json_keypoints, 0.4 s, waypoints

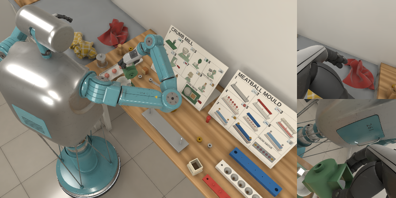R 344 -203 1104, 28 33 -90, -76 65 0, 40, tips 16 20 124, 23 75 125, 6 75 125. L 437 269 1085, 30 -73 -61, -93 -37 -2, 96, tips 15 12 123, 24 -105 124, 6 -106 125. Base. Camera -436 -715 2150, 50 25 -83, 47 -88 1
{"right": {"points": [310.6, -242.4, 1212.8, 366.6, -222.5, 1104.4, 320.9, -183.7, 1104.4], "thumb": [15.6, 19.9, 124.1], "index": [23.4, 74.9, 125.2], "middle": [6.4, 74.8, 125.1]}, "left": {"points": [400.8, 355.9, 1158.5, 383.5, 247.2, 1083.3, 491.3, 289.9, 1086.1], "thumb": [15.1, 12.1, 123.1], "index": [24.1, -105.4, 124.4], "middle": [6.0, -106.2, 125.3]}, "base": [0.0, 0.0, 0.000]}

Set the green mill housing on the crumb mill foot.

{"right": {"points": [296.2, -254.4, 1194.8, 340.7, -221.1, 1086.1, 301.6, -199.1, 1086.1], "thumb": [17.4, 48.7, 115.2], "index": [21.8, 58.4, 121.3], "middle": [6.3, 59.5, 120.3]}, "left": {"points": [400.6, 355.9, 1158.6, 383.3, 247.2, 1083.4, 491.1, 290.0, 1086.2], "thumb": [15.1, 11.9, 123.1], "index": [23.7, -105.5, 124.3]}, "base": [-0.2, -0.1, 0.000]}
